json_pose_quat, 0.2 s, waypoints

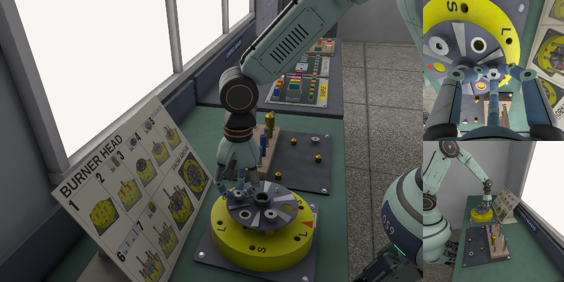R 451 -45 964, 0 0 -100, 63 -78 1, 20, tips 0 -18 145, 17 7 146, -15 10 146. Base. Camera 542 529 1448, -5 -86 -51, -99 9 -5
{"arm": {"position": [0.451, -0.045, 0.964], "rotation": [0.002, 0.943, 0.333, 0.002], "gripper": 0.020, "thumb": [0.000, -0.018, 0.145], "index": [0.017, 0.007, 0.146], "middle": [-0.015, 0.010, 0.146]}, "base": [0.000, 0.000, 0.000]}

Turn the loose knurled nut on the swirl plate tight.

{"arm": {"position": [0.452, -0.045, 0.966], "rotation": [0.002, 0.945, 0.328, 0.002], "thumb": [0.000, -0.020, 0.145], "index": [0.018, 0.009, 0.146], "middle": [-0.017, 0.011, 0.146]}}
